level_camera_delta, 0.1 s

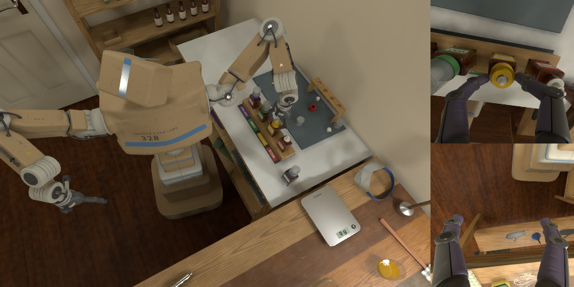R -523 960 191, 0 100 0, 97 0 25, 126, tips 0 -74 146, 0 74 147. L 282 1012 593, 0 100 1, 62 0 -78, 40, tips 0 29 145, 0 -28 146. Base. Camera 1145, -1 90 43, 100 1 0

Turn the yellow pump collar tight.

R500500500500500500500 L505489503500500500522t500511501i500489500 B500500500
